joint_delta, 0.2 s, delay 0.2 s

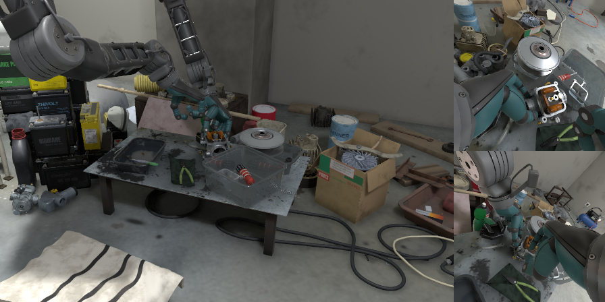R joints 22 18 -74 88 -8 -60 68, 410 25 136, 0 0 -100, 98 21 0, 4, tips 18 33 106, 18 61 108, 6 43 74, -10 40 66. L joints 57 16 -134 52 50 8 120, 478 66 59, -28 -70 -66, -89 -8 46, 17, tips 15 -24 124, 15 -68 125, 7 -45 63, -10 -43 56. Torso joints 9. Base. Camera 459 -1126 639, 4 89 -46, 100 -4 2

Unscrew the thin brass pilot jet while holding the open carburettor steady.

R509411543383454438609501t500500500i500500499m500500500r500500500 L497499500497500502499485t499492498i501508498m500500500r500500500 T501
